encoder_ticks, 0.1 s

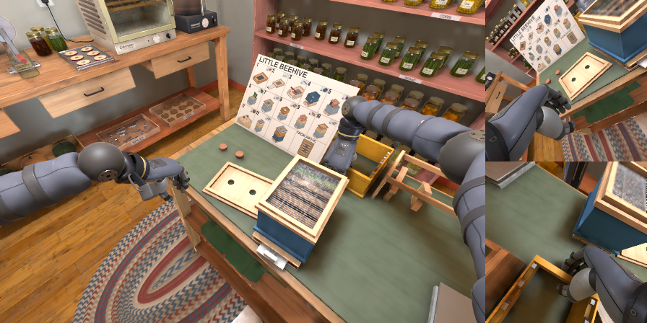R joints 81 39 -102 48 106 -91 -120, 566 -402 861, 7 -39 -92, -65 68 -33, 27, tips 15 26 124, 21 67 125, 4 67 125, -12 68 122, -27 70 109. L joints 69 53 -79 115 64 -55 20, 501 128 934, 0 0 -100, -71 71 0, 24, tips 15 -27 124, 21 -66 125, 4 -66 125, -12 -67 122, -28 -68 109. Torso joints 708. Base. Camera 130 -9 1421, 69 -8 -72, -12 -99 0
2974,2487,883,2594,3253,1012,686,27,15,26,124,21,67,125,4,67,125,-12,68,122,-27,70,109,2829,2648,1150,3361,2773,1426,2280,24,15,-27,124,21,-66,125,4,-66,125,-12,-67,122,-28,-68,109,708,0,0,2048

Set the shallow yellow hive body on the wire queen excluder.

2974,2488,884,2594,3253,1012,685,19,15,31,124,21,64,125,4,63,125,-12,62,122,-27,66,109,2829,2648,1150,3361,2772,1426,2280,23,15,-28,124,21,-66,125,4,-66,125,-12,-67,122,-28,-68,109,708,0,0,2048
